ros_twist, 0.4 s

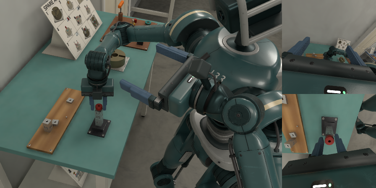R 397 -184 121, -1 1 -100, -97 22 1, 33. L 349 111 522, 57 -82 -7, -79 -57 23, 110. Base. Camera 512 521 852, -27 -68 -68, -95 29 9

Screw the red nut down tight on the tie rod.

right_twist: {linear: {x: 0.000, y: 0.000, z: -0.001}, angular: {x: 0.00, y: 0.00, z: 1.01}}
right_gripper: {position: 0.033}
left_twist: {linear: {x: 0.000, y: 0.000, z: 0.000}, angular: {x: 0.00, y: 0.00, z: 0.00}}
left_gripper: {position: 0.110}
cmd_vel: {linear: {x: 0.000, y: 0.000}, angular: {z: 0.000}}
